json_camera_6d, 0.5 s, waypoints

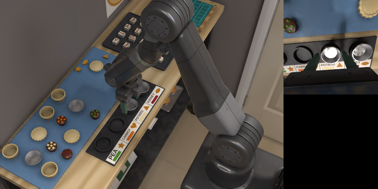R -44 31 1481, 1 61 79, 49 -69 53, 67. Base. Camera 1226, 0 -61 -79
{"arm": {"position": [-0.044, 0.031, 1.481], "rotation": [-0.874, -0.381, 0.300, 0.485, -0.694, 0.532], "gripper": 0.067}, "base": [0.000, 0.000, 0.000]}

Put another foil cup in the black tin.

{"arm": {"position": [-0.081, 0.016, 1.460], "rotation": [-0.874, -0.383, 0.298, 0.485, -0.694, 0.532], "gripper": 0.067}, "base": [0.000, 0.000, 0.000]}
